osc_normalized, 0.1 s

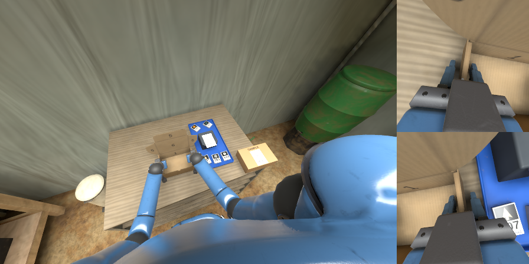R 552 -113 827, 57 0 -82, 0 -100 0, 36. L 555 112 827, 56 0 -83, 0 -100 0, 36. Base. Head -17 52. Camera 101 -22 1691, 59 -18 -79, -29 -96 0

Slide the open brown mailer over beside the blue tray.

[0.000, 0.000, 0.108, 0.000, 0.000, 0.000, 0.23, 0.002, -0.001, 0.108, 0.000, 0.000, 0.000, 0.23, 0.000, 0.000, 0.000, 0.000, 0.000]
